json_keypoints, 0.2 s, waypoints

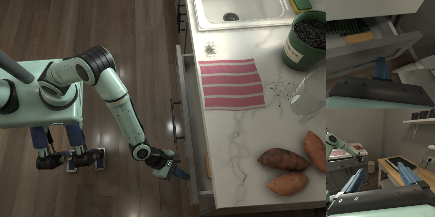R 241 -101 1185, 46 88 -15, 88 -41 25, 94. L 297 627 812, 32 65 -69, 89 -45 0, 0. Camera 464 565 1751, -43 0 -90, 6 100 -3
{"right": {"points": [186.2, -206.1, 1202.9, 191.1, -77.3, 1170.9, 291.0, -124.6, 1199.1]}, "left": {"points": [258.3, 549.0, 895.2, 306.0, 622.1, 812.2, 288.1, 631.0, 812.2]}}

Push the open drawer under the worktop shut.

{"right": {"points": [186.7, -204.9, 1202.9, 191.6, -76.1, 1170.8, 291.5, -123.4, 1199.0]}, "left": {"points": [266.1, 601.7, 889.5, 308.7, 681.5, 809.8, 286.9, 689.8, 809.9]}}
